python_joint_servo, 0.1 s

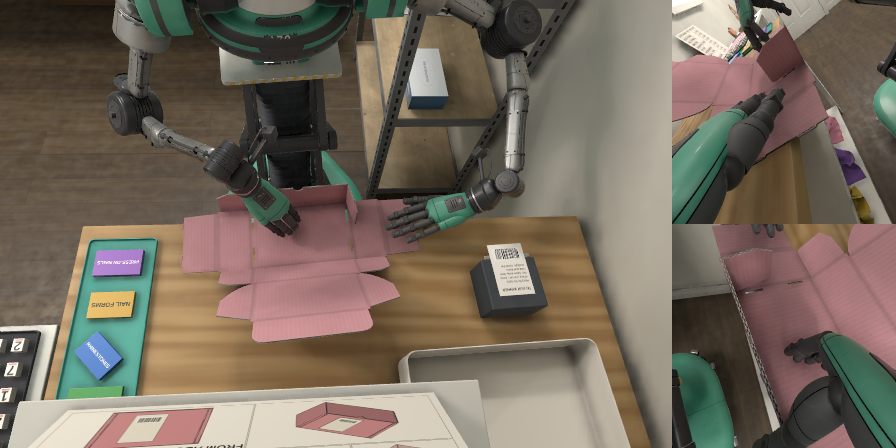R joints 19 27 -33 122 44 -91 12, 342 -47 817, -38 2 -92, 70 65 -28, 96, tips 15 -10 123, 21 106 124, 4 106 125, -12 112 120, -28 105 102. L joints 38 70 -55 86 128 -63 -98, 416 298 775, 3 -22 -97, -5 97 -22, 30, tips 55 -104 74, 27 -143 97, 4 -154 101, -18 -145 98, -40 -123 85. Torso joints 250. Base. Camera 816 -26 1696, -42 11 -90, 15 99 5
right.servo_j([0.327, 0.470, -0.573, 2.125, 0.765, -1.595, 0.214])
right.gripper.move(0.096)
right.move_thumb(0.015, -0.010, 0.123)
right.move_index(0.021, 0.106, 0.124)
right.move_middle(0.004, 0.106, 0.125)
right.move_ring(-0.012, 0.112, 0.120)
right.move_little(-0.028, 0.105, 0.102)
left.servo_j([0.672, 1.219, -0.966, 1.501, 2.239, -1.097, -1.713])
left.gripper.move(0.030)
left.move_thumb(0.055, -0.104, 0.074)
left.move_index(0.027, -0.143, 0.097)
left.move_middle(0.004, -0.154, 0.101)
left.move_ring(-0.018, -0.145, 0.098)
left.move_little(-0.040, -0.123, 0.085)
torso.move(0.250)
base.move(0.000, 0.000, 0.000)

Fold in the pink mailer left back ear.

right.servo_j([0.343, 0.457, -0.587, 2.080, 0.775, -1.616, 0.210])
right.move_thumb(0.015, -0.008, 0.123)
right.move_middle(0.001, 0.119, 0.122)
right.move_ring(-0.014, 0.113, 0.120)
left.servo_j([0.782, 1.096, -0.961, 1.327, 2.142, -1.172, -1.645])
left.move_thumb(0.056, -0.104, 0.074)
left.move_ring(-0.018, -0.145, 0.097)
